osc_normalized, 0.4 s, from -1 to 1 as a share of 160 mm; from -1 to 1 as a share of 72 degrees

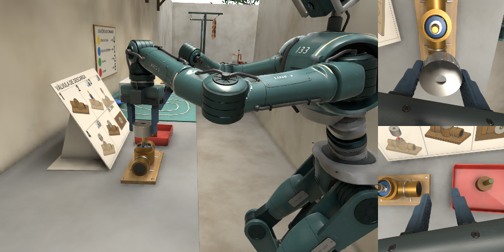R 557 -56 966, 48 16 -86, 31 -95 -1, 33. L 551 166 952, -1 1 -100, -99 14 1, 57. Base. Camera 332 897 1203, 11 -95 -31, -99 -13 3

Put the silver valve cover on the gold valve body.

[-0.013, -0.424, 0.062, -0.005, 0.007, -0.088, 0.40, 0.079, -0.289, -0.054, -0.001, -0.005, 0.354, 0.14, 0.000, 0.000, 0.000]
